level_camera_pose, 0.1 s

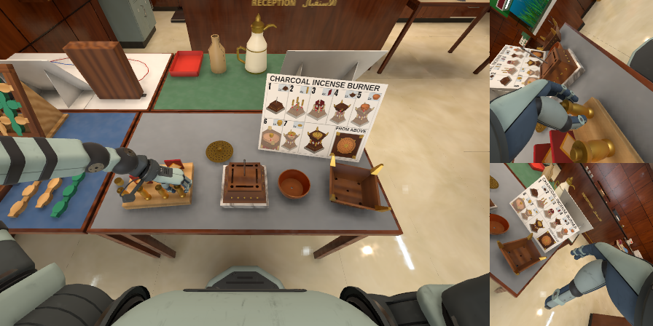R 472 238 179, 0 100 0, 0 0 100, 81, tips 13 -11 103, 20 89 104, 5 90 105, -9 34 55. L -220 582 291, 0 100 1, -99 0 -17, 27, tips 13 -20 105, 20 -59 105, 5 -60 105, -9 -34 55. Base. Head 0 55. Camera 657, 0 82 57, 100 0 0
R618560295500600500500500600081t500500500i500500500m500500500r500500500 L445646323500600501401500483027t500500500i500500500m500500500r500500500 B500500500 E500500

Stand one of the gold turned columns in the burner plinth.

L445645323500600501401500483018t500495499i500503499m500503499 E499500
